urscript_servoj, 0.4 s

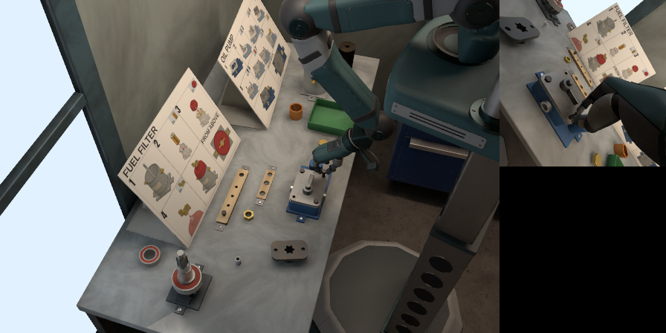R joints -19 98 124 -82 -14, 284 86 88, 10 -12 -99, 86 51 2, 1, tips 15 34 124, 16 57 125, 7 44 63. Torso joints 982. Camera -69 938 1207, 37 -52 -77, -83 -56 -2
servoj([-0.3396, 1.7122, 2.1669, -1.4234, -0.2518])
rq_move(251)
set_thumb([0.015, 0.034, 0.124])
set_index([0.016, 0.057, 0.125])
set_middle([0.007, 0.044, 0.063])
set_torso([0.982])

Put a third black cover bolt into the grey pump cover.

servoj([-0.3373, 1.7351, 2.1387, -1.4169, -0.2536])
rq_move(255)
set_thumb([0.016, 0.044, 0.121])
set_index([0.017, 0.048, 0.122])
set_middle([0.006, 0.044, 0.063])
